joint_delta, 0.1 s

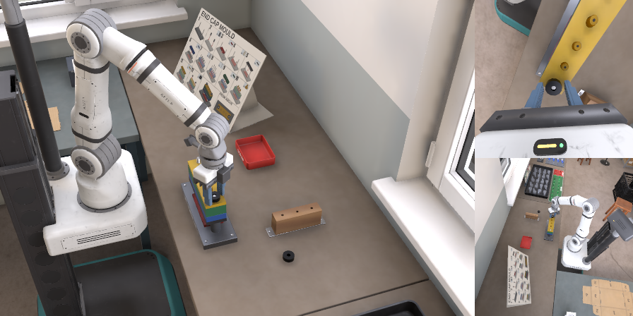R joints 40 4 126 0 51 -164, 346 -240 893, 0 0 -100, 83 56 0, 42. Torso joints 353. Base. Camera 69 -1370 2015, 22 73 -65, 96 -29 0

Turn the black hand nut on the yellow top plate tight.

R500500500500500500460 B500500500
